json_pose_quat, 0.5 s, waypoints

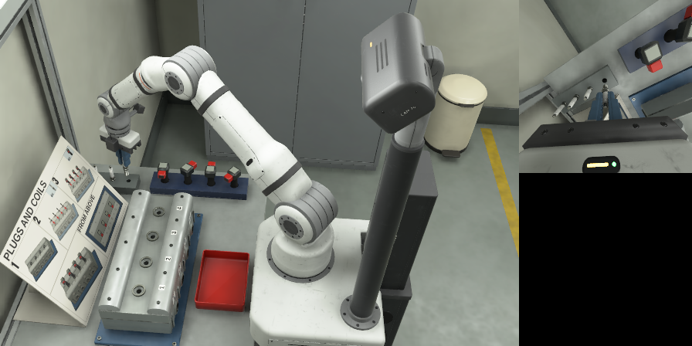R 586 -352 125, 2 -1 -100, -90 43 -2, 9. Base. Camera 131 856 1341, 3 -70 -71, -100 -7 2
{"arm": {"position": [0.586, -0.352, 0.125], "rotation": [0.006, -0.532, 0.847, -0.010], "gripper": 0.009}, "base": [0.000, 0.000, 0.000]}

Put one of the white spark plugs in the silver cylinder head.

{"arm": {"position": [0.560, -0.240, 0.198], "rotation": [0.052, -0.717, 0.675, -0.162], "gripper": 0.000}}
